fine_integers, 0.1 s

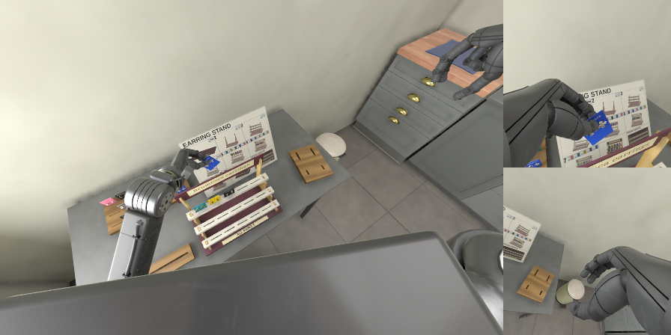R 359 -401 1371, 0 0 -100, 100 0 0, 36, tips 13 15 104, 20 63 105, 5 63 105, -9 34 56, -18 32 50. L 435 86 1113, 30 -64 -71, -94 -34 -9, 0, tips 13 -34 104, 19 -45 105, 5 -43 105, -9 -35 48, -18 -34 44. Base. Camera 119 -11 1575, 51 -7 -86, -14 -99 0
35948,-40057,137062,-22170,-22257,-77,3589,1272,1490,10407,2003,6340,10512,527,6338,10528,-873,3393,5569,-1785,3228,4965,43482,8632,111267,21082,-15372,9440,0,1295,-3351,10449,1912,-4513,10528,529,-4296,10548,-851,-3525,4809,-1790,-3431,4380,0,0,0

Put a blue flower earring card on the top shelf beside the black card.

35949,-40100,137044,-22155,-22250,-94,3598,1288,1432,10406,1995,6395,10508,518,6310,10522,-834,3363,5539,-1738,3233,4887,42645,2123,112176,21955,-15599,9193,0,1288,-3983,10225,1938,-4246,10404,472,-3858,10338,-859,-3543,4782,-1757,-3431,4378,5,1,-2
